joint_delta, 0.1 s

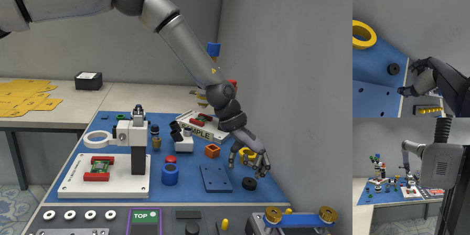R joints 112 46 -46 73 -4 -13 49, 242 -681 67, -11 5 -99, -15 -99 -3, 52, tips 12 7 104, 20 71 105, 5 72 105, -8 34 56. Torso joints 825. Base. Camera -266 -606 413, 89 19 -42, 24 -97 7

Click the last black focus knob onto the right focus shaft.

R449546537436526522529500t500500500i500500500r500500501 B500500500
